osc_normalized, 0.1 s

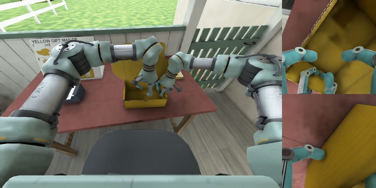R 535 -134 24, 0 21 -98, -16 97 20, 13, tips 0 -17 131, 11 7 130, -11 7 130. L 487 -32 103, 2 2 -100, 31 95 3, 48, tips 0 32 133, 28 -16 133, -27 -16 133. Base. Head 0 49. Camera 100 2 512, 66 0 -75, 0 -100 0

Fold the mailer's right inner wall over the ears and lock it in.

[0.000, 0.000, 0.000, 0.000, 0.000, 0.000, 1.00, 0.000, 0.000, 0.000, 0.000, 0.000, 0.000, 0.000, 0.000, 0.000, -0.034, -0.054, -0.005, 0.007, 0.002, -0.112, 0.33, 0.000, 0.000, 0.000, 0.000, 0.000, 0.000, 0.000, 0.000, 0.000, 0.000, 0.000, 0.000, 0.000, 0.000]
